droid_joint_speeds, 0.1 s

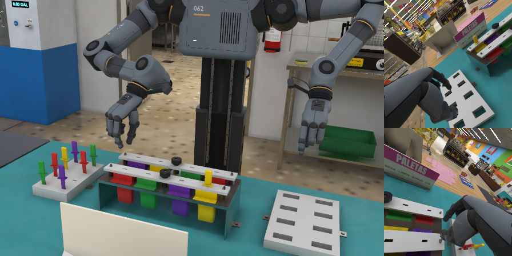R joints 32 47 -55 113 14 -90 93, 561 -171 180, 3 1 -100, 86 -50 2, 9, tips 17 29 123, 25 64 125, 6 44 75, -13 40 66. L joints 25 105 -66 131 21 -28 81, 463 337 197, 1 0 -100, -100 8 -1, 26, tips 17 -17 123, 26 -76 125, 6 -43 74, -13 -40 67. Torso joints 841. Base. Camera 1538 260 622, -91 -22 -35, -25 97 4

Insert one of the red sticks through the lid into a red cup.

[-0.45, 0.60, 0.24, 0.25, 0.11, 0.45, -0.11, 0.90, 0.000, 0.000, 0.000, 0.000, 0.000, 0.000, 0.000, 0.000, 0.000, 0.000, 0.000, 0.000, -0.01, -0.03, -0.01, -0.03, -0.04, 0.00, 0.01, 0.72, 0.000, 0.000, 0.000, 0.000, 0.000, 0.000, 0.000, 0.000, 0.000, 0.000, 0.000, 0.000, 0.011, 0.000, 0.000, 0.00]
